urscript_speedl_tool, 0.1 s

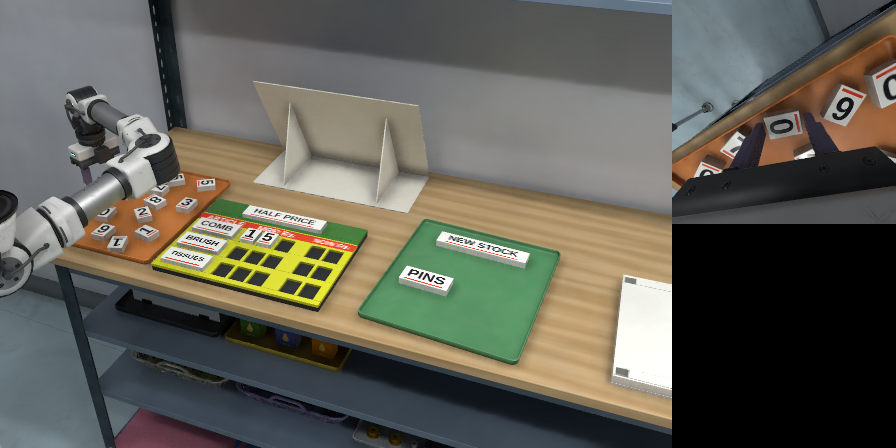R -603 894 1568, 0 100 1, 65 0 76, 54. Base. Camera 1801, -1 55 84, 100 1 0

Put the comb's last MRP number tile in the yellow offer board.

speedl(in_tool([0.000, 0.000, 0.000, 0.00, 0.00, 0.00]), a=5)
rq_move(174)
set_base([0.000, 0.000, 0.00])
